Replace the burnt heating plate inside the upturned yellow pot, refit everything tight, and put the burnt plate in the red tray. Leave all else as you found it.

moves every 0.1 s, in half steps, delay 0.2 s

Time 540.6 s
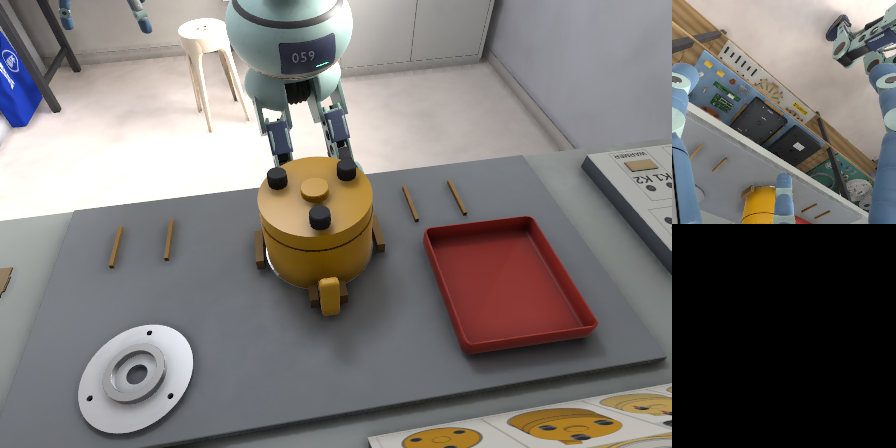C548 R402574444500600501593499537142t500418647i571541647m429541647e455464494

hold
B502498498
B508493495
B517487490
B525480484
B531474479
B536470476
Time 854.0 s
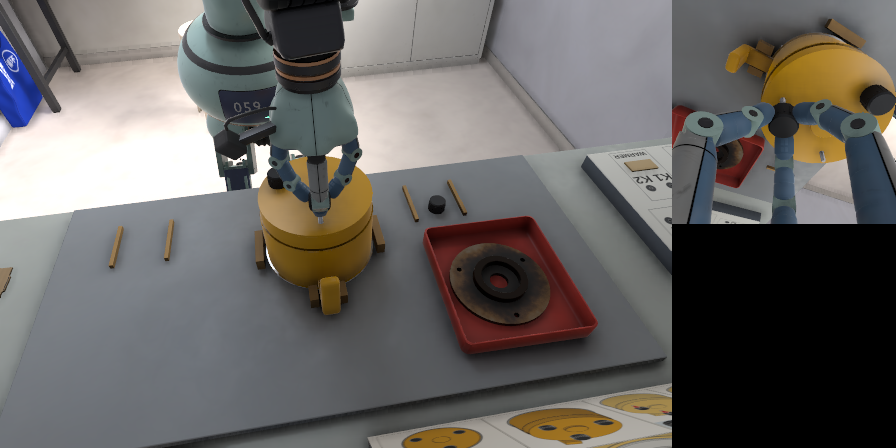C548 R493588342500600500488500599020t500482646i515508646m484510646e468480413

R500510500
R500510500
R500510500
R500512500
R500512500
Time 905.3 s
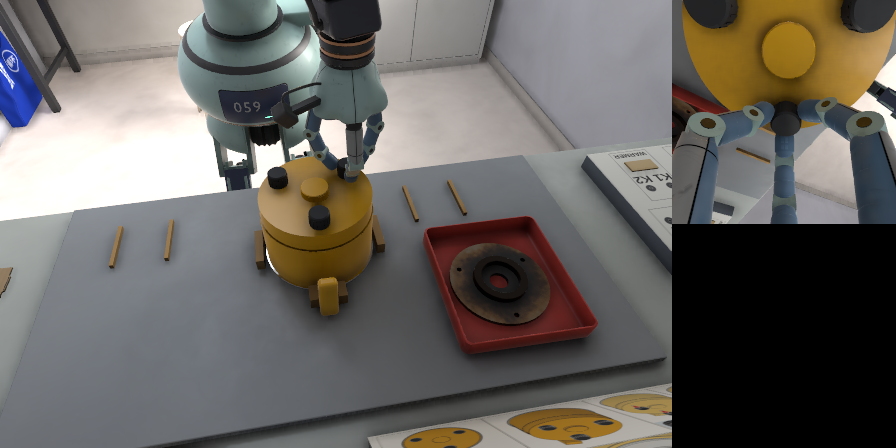C548 R502594364500600500494500600022t500483647i518510646m485510647e471474422

R500500500500604500500t500507496i490495496m509494495
R500500500501614499500t500509496i489495495m510494494
R499498501501616499500i488494495m511493494
R499498501500618500500t500511496i487494494m512493494
R501500501500618500500
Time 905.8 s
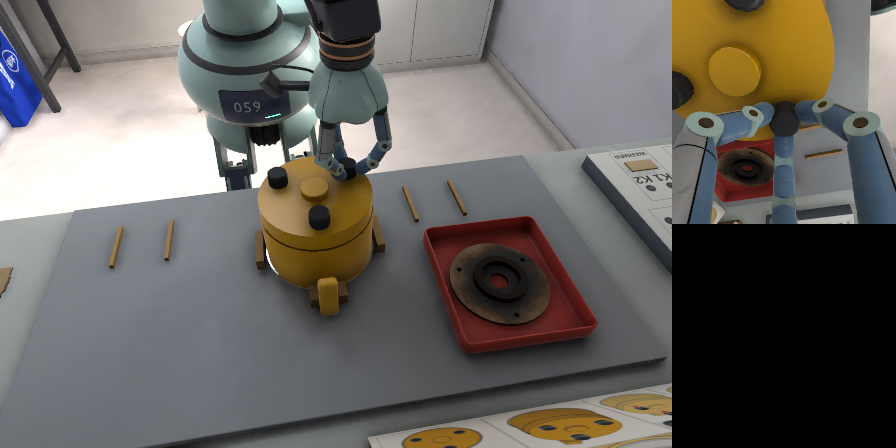C548 R501594364500600500582500557020t500482646i517509646m485508646e470474422

R501498501500616500500t500510495
R501498501501618499500
R501500501501616499500
R501498501500618500500
R501498501499618499500
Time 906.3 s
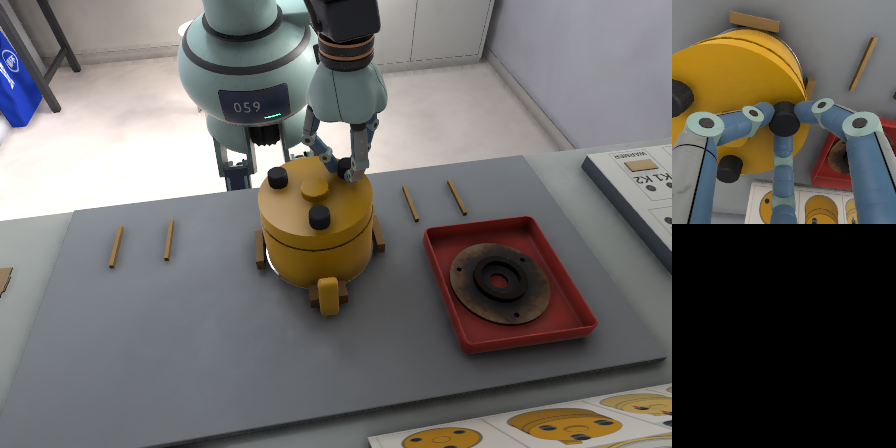C548 R501594364500600500592500462019t500482646i516509646m485508646e471474422

R504498502499616499500
R503498500501616499500
R503498500501616499500
R501498499499618499500
R501498499499618499500
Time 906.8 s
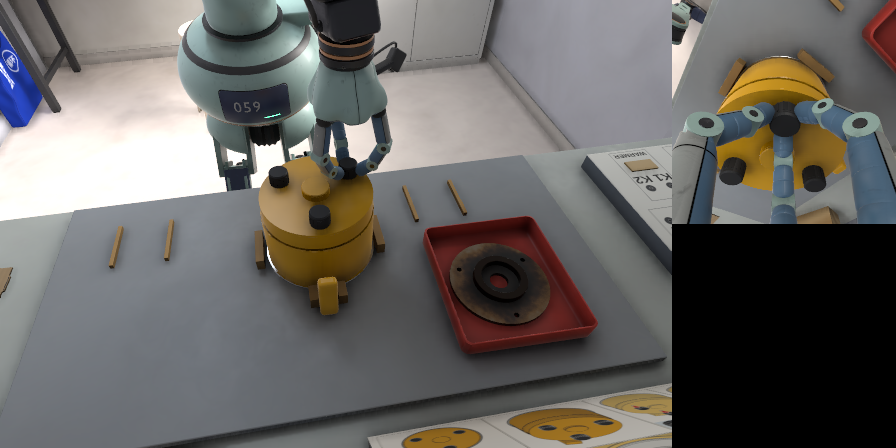C548 R501594364500600500494500400019t500482646i516509646m485508646e471474422

R501498499499616499500
R503498497500616500500
R503498497500618500500
R500498497499618499500
R500498497499616499500
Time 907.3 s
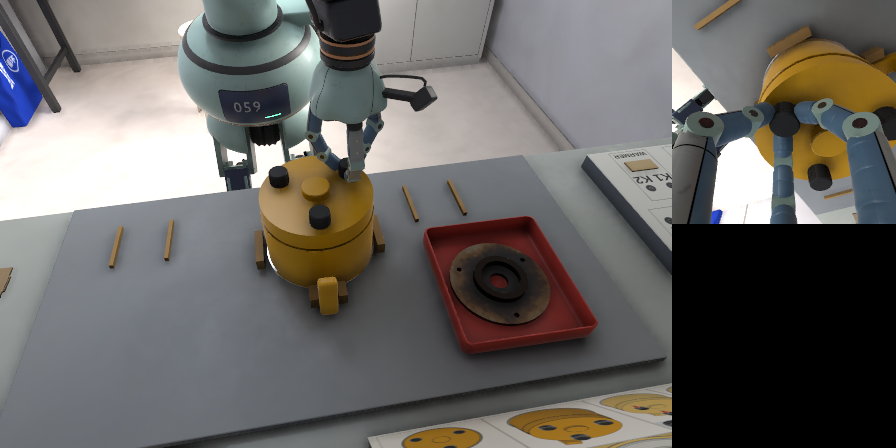C548 R501594364499600501413500452019t500482646i516509646m485508646e471474422

R500498497499618499500
R499500496499616499500
R499500496500610500500
R499498496500596500500i488493493m512492493
R499498496500560500500
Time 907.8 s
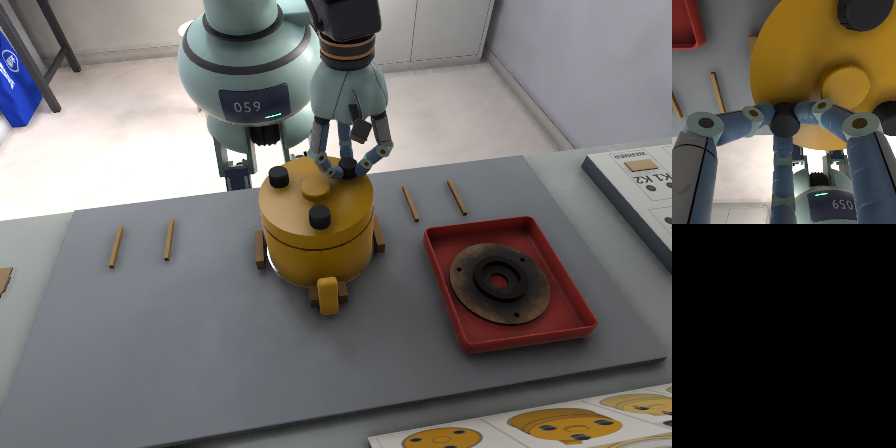C548 R502594364500600501422500563019t500483646i516509646m485507646e471474422

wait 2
R499500499
Rt500508497i491494496m510495495
Rt500503499i497498499m504498499
R497498497499496501500t500499500i501501500m499501500
R497498497499492501500t500497500i503502500m497501500
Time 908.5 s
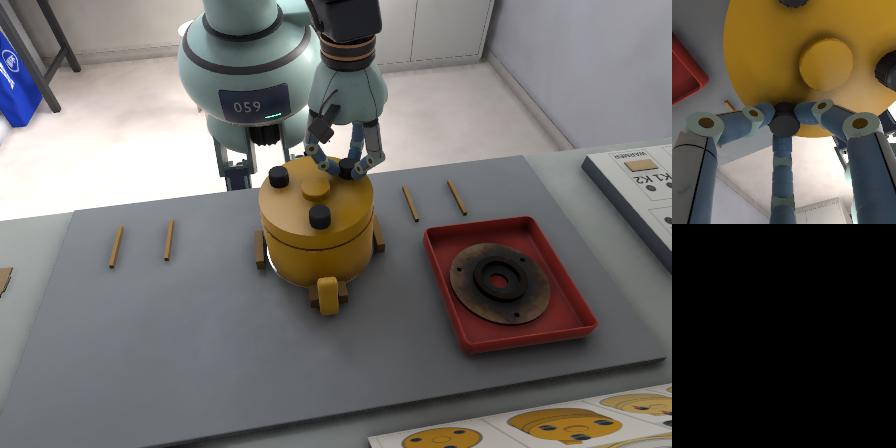C548 R502594364500600500434500575021t500482646i516510646m484508647e471474422

R499500499500484500500t500497500m498501500
R500500500500454500500
R500500500500422500500
R500500500500402500500m500501499
R500500500500394500500t500499500m499502500
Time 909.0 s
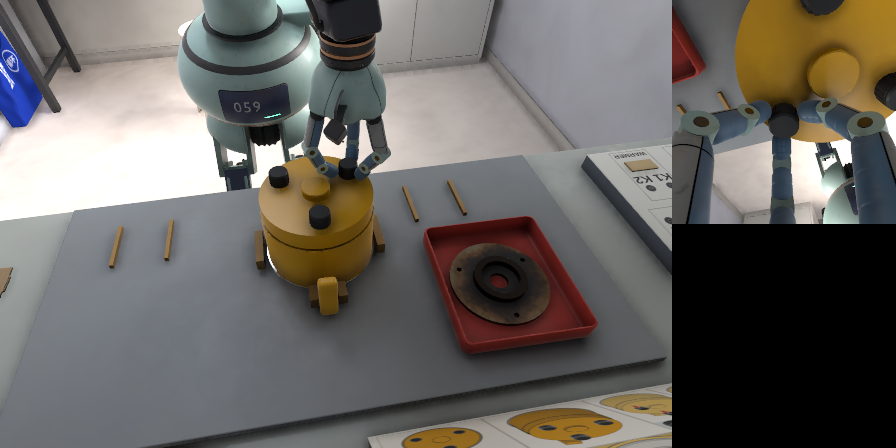C548 R502594364500600500412500548027t500479646i519511646m481509647e471474422

R500500500500390500500
R500500500500390500500t500499500i501500500m499502500
R500500500500390500500t500499500
R500500500500390500500
R500500500500392500500t500499500
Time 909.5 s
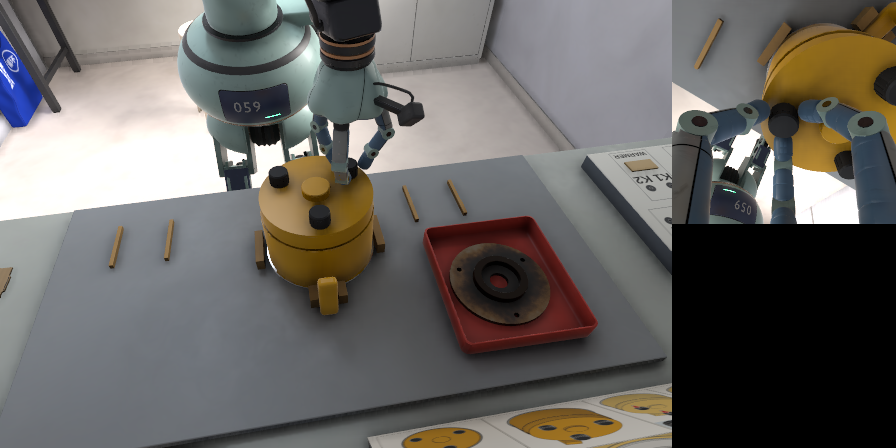C548 R502594364500600500420500440030t500477646i520511646m480511646e471474422

R500500500500392500500
R500500500499392501500
R500500500499390501500
R501500501500390500500
R500500500501390501500
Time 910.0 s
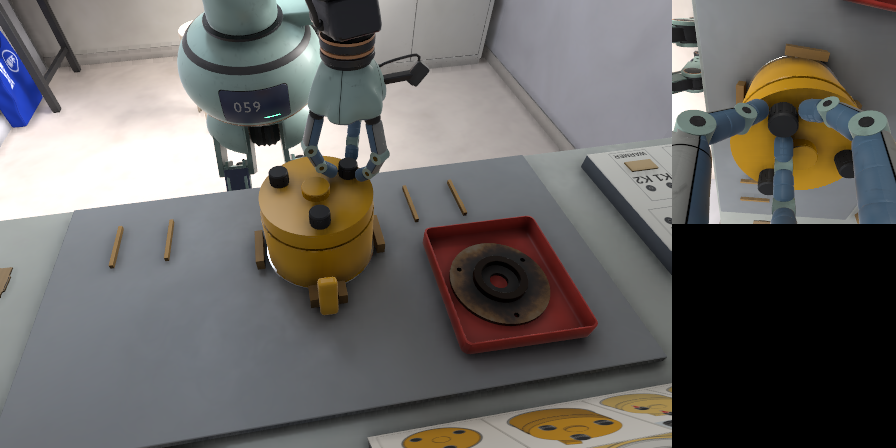C548 R502594364500600500512500401030t500477646i520512646m480511646e471474422

R500500500501392501500
R500500500500390500500
R500500500500390500500
R500500500499390501500
R500500500499392501500
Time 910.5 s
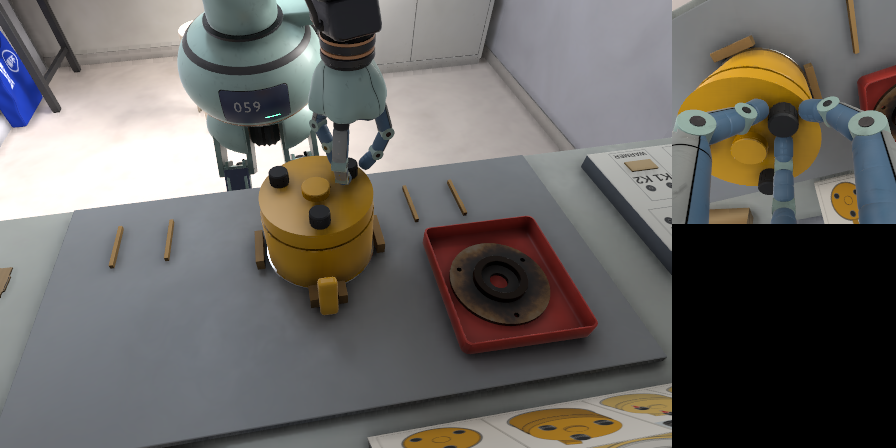C548 R502594364500600500587500451030t500477646i520512646m480511646e471474422

R500498500500390500500
R500500500500390500500
R500500500499390501500
R500500500499392501500
R500500500501390501500
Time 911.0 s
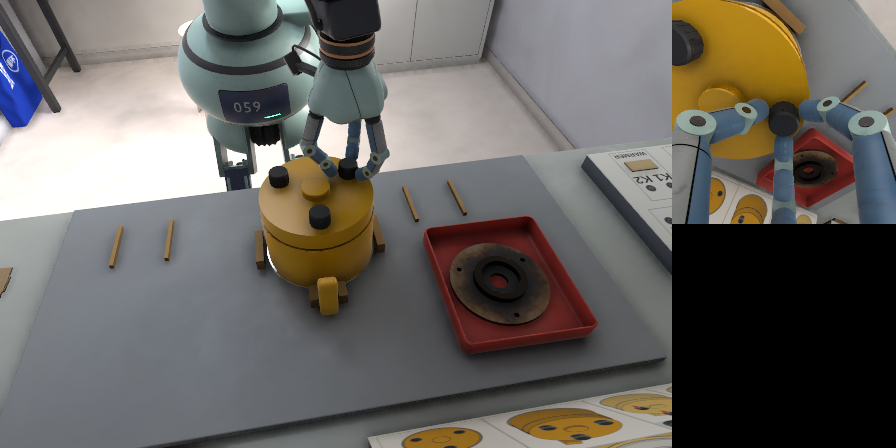C548 R502594364500600500586500551030t500477646i520512646m480511646e471474422

R500500500501392501500
R500500500500392500500
R500500500500398500500
R500500500499408501500
R500500500499446501500
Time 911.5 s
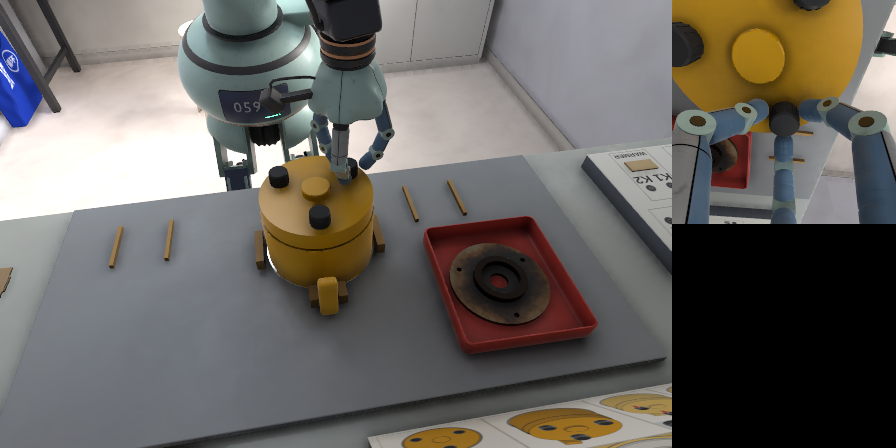C548 R502594364500600500494499600030t500477646i520512646m480511646e471474422

R500500500500482500500
hold
hold
Rt500505500i497498500m504498500
R500500500500502500500
Rt500505500i497498500m504498500
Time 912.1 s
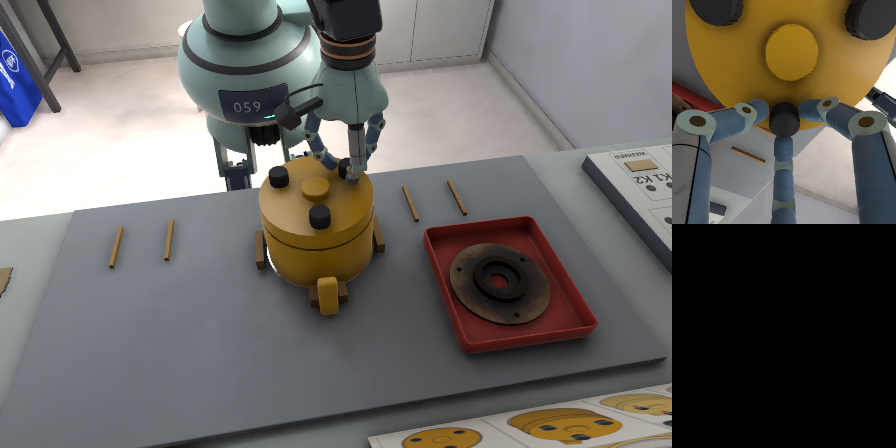C548 R502594364500600500478500598030t500477646i520511646m480511646e471474422

R500500500500504500500t500505500i496498500m504498500
R500500500500512500500t500502499i498499499m502499499
R500502500500524500500t500505497i493496496m507496496
R500502500500554500500t500509495i488493493m512493493
R500500500499586499500t500510495i487493493m513492493
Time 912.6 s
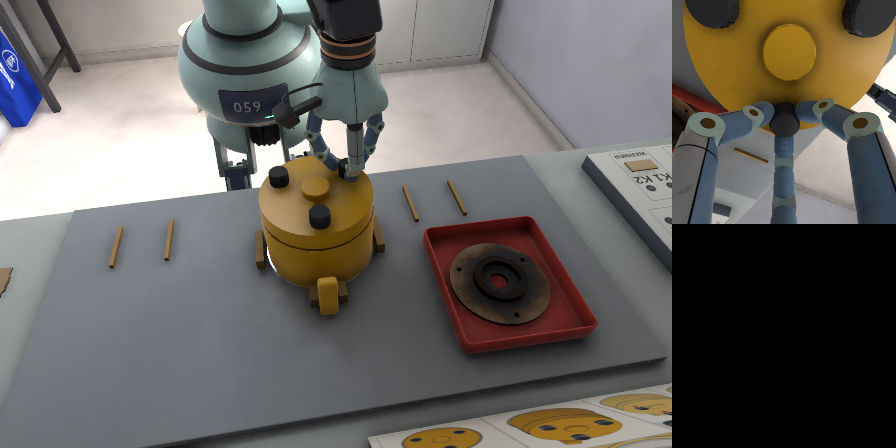C548 R502594364500600500488500599022t500482646i517509646m484510646e471474422

R500500500499604499500i487494494
R500498500501612499500m511492494
R500498500501618499500
R500498500500618500500m511492494
R500498500500618500500
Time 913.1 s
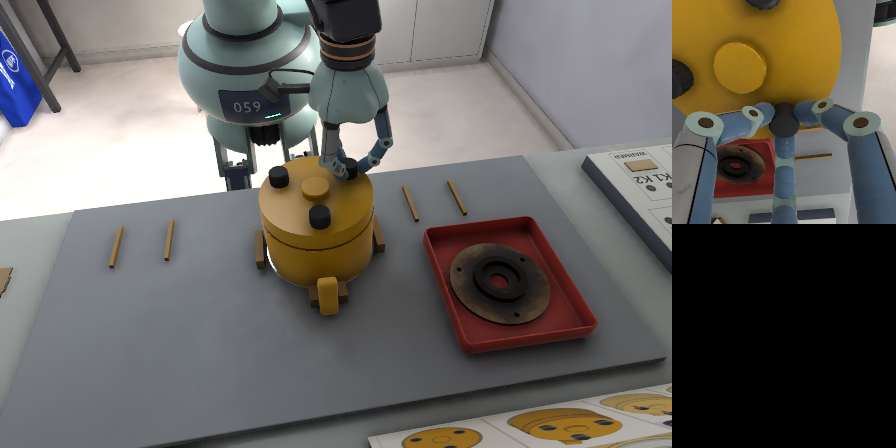C548 R502594364500600500575500566020t500483646i517509646m485509646e471474422

R500500500500618500500
R500498500501616499500
R500498500501616499500
R500500500500616500500
R501498501500616500500
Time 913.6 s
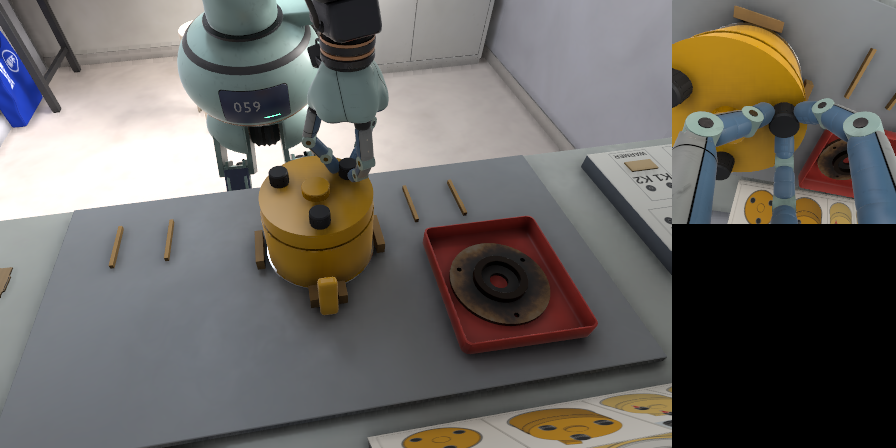C548 R502594364500600501592500461020t500482646i516509646m485509646e471474422

R500498500499616499500
R500500500500616500500
R500498500501616499500
R500498500501618499500
R500500500500618500500
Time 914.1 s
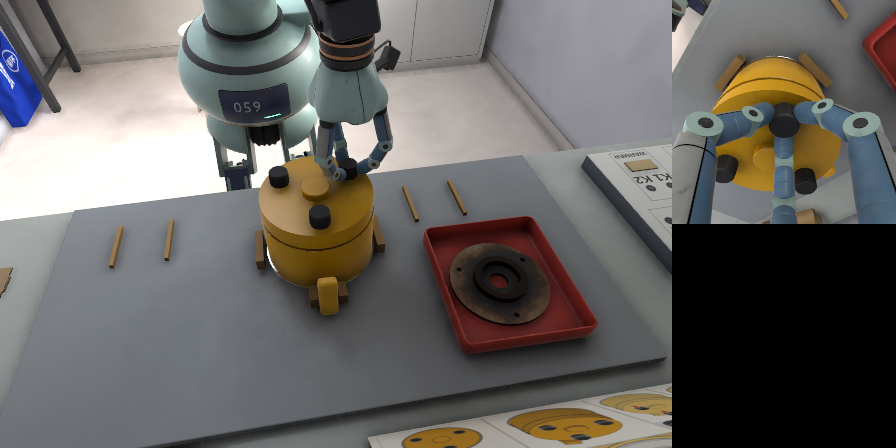C548 R502594364500600500506500400020t500482646i516509646m485509646e471474422

R500498500500618500500
R500498500500616500500
R500500500500618500500
R500498500499616499500m511491494
R500498500499616499500
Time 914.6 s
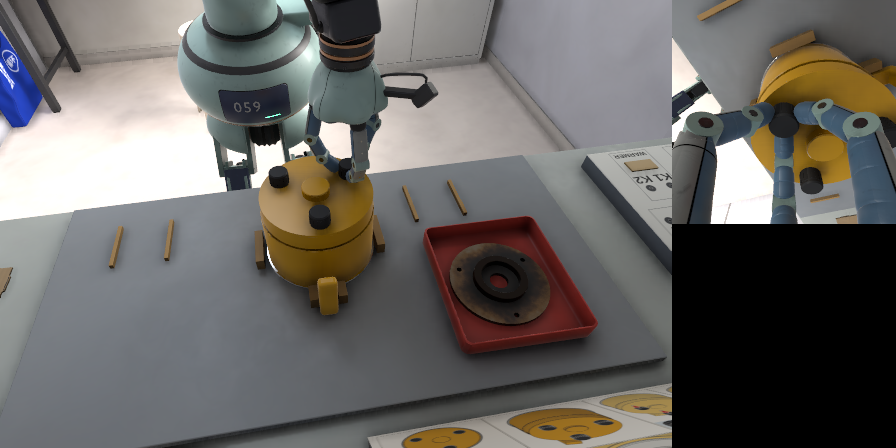C548 R502594364500600500419500442020t500482646i516509646m485509646e471474422

R500500500500616500500
R500500500501616499500
R500498500501612499500
R500498500500596500500
R500500500500558500500
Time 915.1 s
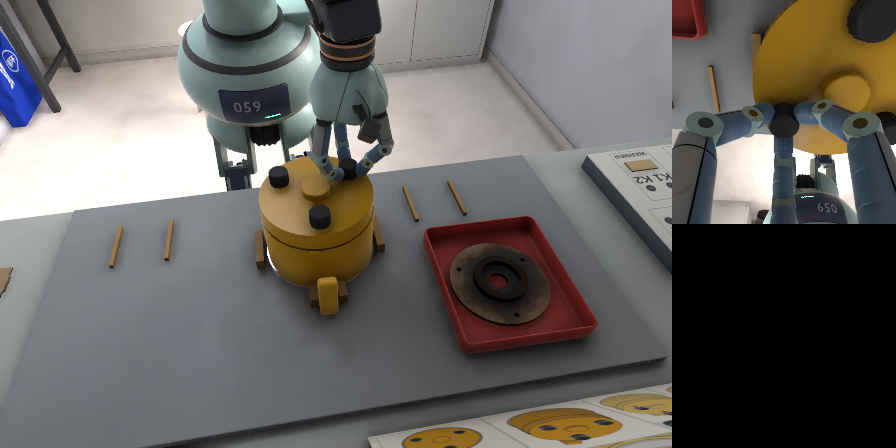C548 R502594364500600500417500556020t500482646i516509646m484508646e471474422

hold
hold
hold
Rt500505498i494497497m506496497
R500498500500498500500t500499500i499500500m501500500
R500498500500494500500t500498500i502501500m498501500
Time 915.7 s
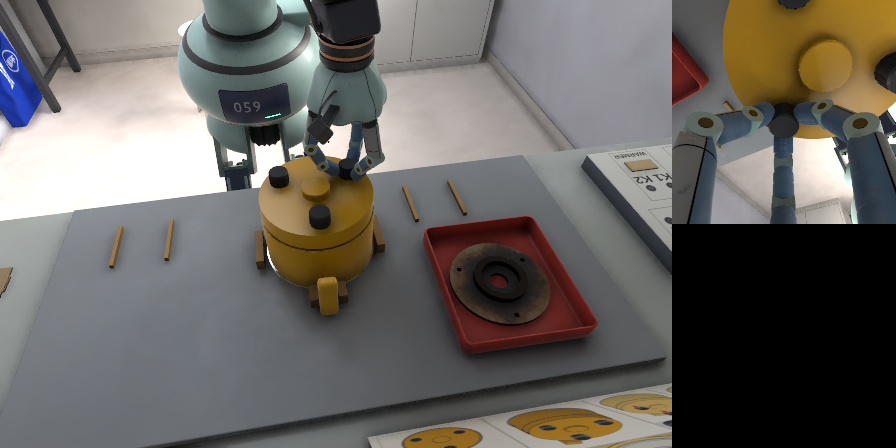C548 R502594364500600500434500575020t500482646i516509645m484508646e471474422

R500500500500484500500t500497500i503502500m497501500
R500500500499454501500
R500500500499422501500m499501500
R501500501500402500500t500499500m499502500
R500500500500394500500t500499500
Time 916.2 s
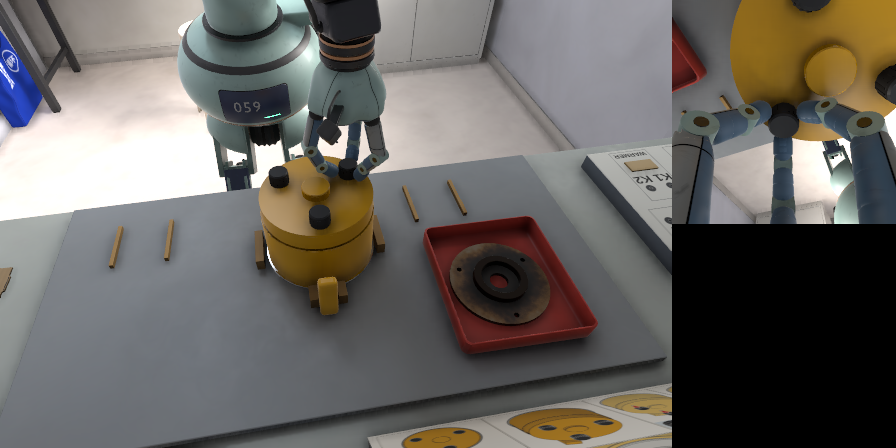C548 R502594364500600500412500548027t500479646i519511646m481510646e471474422

R500500500500392500500t500498500m499501500
R500500500500392500500i501500500
R500500500500390500500i501500500
R500500500500392500500i501500501
R500498500500390500500
